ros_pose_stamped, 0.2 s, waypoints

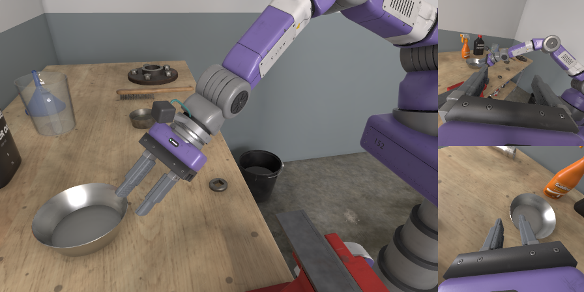R 723 1 82, 71 32 -63, 63 -69 36, 35. L 337 267 313, 50 -86 -7, -86 -50 13, 94. Camera 678 347 389, -21 -82 -53, -97 24 3
right_pose: {position: {x: 0.7225, y: 0.0006, z: 0.0824}, orientation: {x: 0.811, y: 0.395, z: 0.431, w: 0.010}}
right_gripper: {position: 0.0345}
left_pose: {position: {x: 0.3374, y: 0.2668, z: 0.3127}, orientation: {x: 0.656, y: -0.324, z: 0.567, w: 0.379}}
left_gripper: {position: 0.0940}

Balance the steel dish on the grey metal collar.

right_pose: {position: {x: 0.7257, y: 0.0007, z: 0.0794}, orientation: {x: 0.811, y: 0.394, z: 0.431, w: 0.010}}
left_pose: {position: {x: 0.3375, y: 0.2666, z: 0.3127}, orientation: {x: 0.656, y: -0.324, z: 0.567, w: 0.379}}
